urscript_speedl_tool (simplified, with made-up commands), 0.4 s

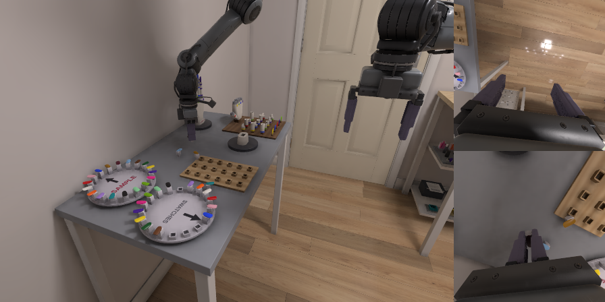R -147 413 904, -1 100 0, 23 0 -97, 13. L 308 212 488, 0 100 0, 92 0 -40, 94. Base. Camera 477, -1 47 88, 100 2 0

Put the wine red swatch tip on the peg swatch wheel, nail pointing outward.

right: speedl(in_tool([-0.033, 0.216, -0.045, -0.01, 0.01, -0.81]), a=5)
right: rq_move(254)
left: speedl(in_tool([0.000, 0.000, 0.000, 0.00, 0.00, 0.00]), a=5)
left: rq_move(0)
set_base([0.000, 0.000, 0.000])
